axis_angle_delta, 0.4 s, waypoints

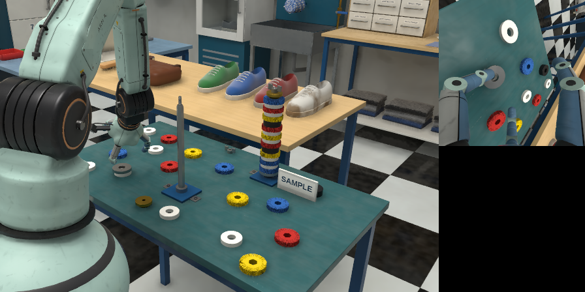R 364 332 78, 22 59 -78, 83 30 47, 113, tips 0 -42 146, 71 41 147, -60 34 146. Base. Camera -340 -626 612, 70 58 -41, 65 -76 2

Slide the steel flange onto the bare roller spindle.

position: -3.7 1.0 -3.0; rotation: 0.87 -0.49 0.13 2.9; gripper: 11.3; thumb: 0.0 0.0 0.0; index: 0.0 0.0 0.0; middle: 0.0 0.0 0.0
base: 0.0 0.0 0.0
